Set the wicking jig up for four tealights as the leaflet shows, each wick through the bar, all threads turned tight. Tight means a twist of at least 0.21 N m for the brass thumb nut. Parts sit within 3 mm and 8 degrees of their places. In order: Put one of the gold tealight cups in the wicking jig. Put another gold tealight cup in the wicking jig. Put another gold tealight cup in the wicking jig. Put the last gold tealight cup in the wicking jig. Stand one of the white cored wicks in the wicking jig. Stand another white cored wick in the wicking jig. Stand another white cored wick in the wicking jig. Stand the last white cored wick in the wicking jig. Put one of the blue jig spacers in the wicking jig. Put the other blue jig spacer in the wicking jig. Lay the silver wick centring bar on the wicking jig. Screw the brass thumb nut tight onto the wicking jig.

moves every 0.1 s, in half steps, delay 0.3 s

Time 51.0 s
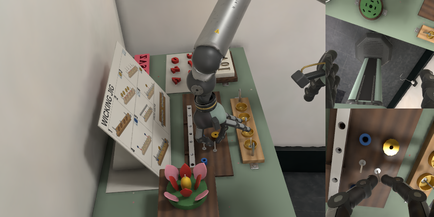C539 R517688436512599504594487532003t500489645i523600631m500509647r477602629e552565467 L567617373500600500480500598126t500576645i523426647m500426647r477426647e591533300

Ri500499500r500496504
R503494498t500504499m500495498r500495505
R503486498i500500499r500496503
R502474499i500502499r500499501
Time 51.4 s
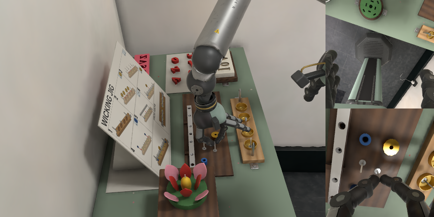C539 R517688436512599504594487532000t500490645i523599632m500508647r477602630e552565467 L567617373500600500480500598126t500576645i523426647m500426647r477426647e591533300

R502466499r500499500e510492510
R502468499r500498501e509492509
R503476501e505490502
R502486499i500499500
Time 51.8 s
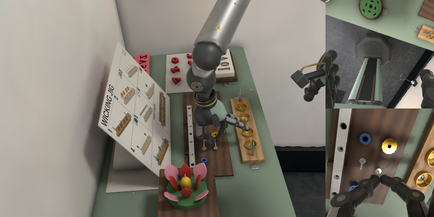C539 R517685436512599504594487532000t500491645i523596635m500508647r477598633e553564467 L567617373500600500480500598126t500576645i523426647m500426647r477426647e591533300

hold
Ri500498502r500500501
hold
R504498500
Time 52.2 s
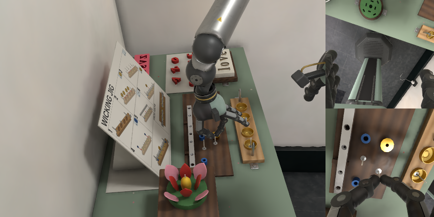C539 R517681436512599504594488532000t500491645i523597634m500508647r477595635e555562469 L568617373500600500480500598126t500576645i523426647m500426647r477426647e591533300

R517498506499504503500i500500499r500501499
R535500513499508503500
R561504527500510504500
R584504540500512504500
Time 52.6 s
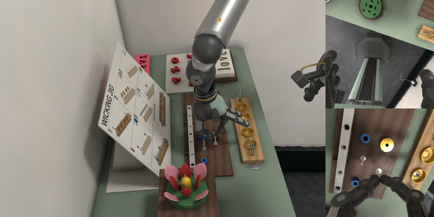C539 R518681436512599504594488532000t500491645i523596635m500508647r477596635e555562469 L567617373500600500480500598126t500576645i523426647m500426647r477426647e591533300

R596504545499512503500
R592506542499512503500
R572506531502510503500
R546504516501508502500
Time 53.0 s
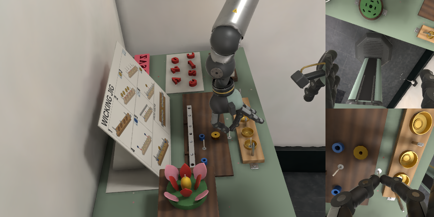C539 R532682442509600502597491524000t500491645i523593637m500508647r477594636e563562480 L567617373500600500481500598126t500576645i523426647m500426647r477426647e591533300

R522510506
R508520502
R502518499
R502512499
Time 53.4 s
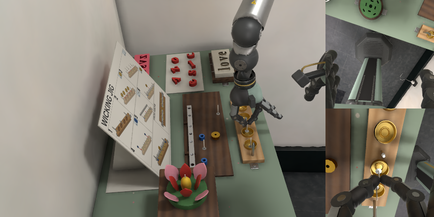C539 R545684448507600501598492517000t500491645i523593637m500508647r477594636e575566492 L568617373500600500480500598126t500576645i523426647m500426647r477426647e591533300

hold
hold
hold
hold
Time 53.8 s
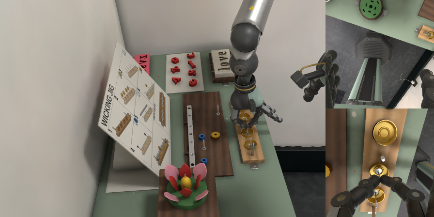C539 R545688448508600502598492517000t500491645i523593637m500508647r477594636e573568492 L567617373500600500480500598126t500576645i523426647m500426647r477426647e591533300

R501500497t500502499i500504497m500497499
Rt500501500i500502499m500499500r500501499
Rt500499500i500501500m500501500r500501500
Ri500499501
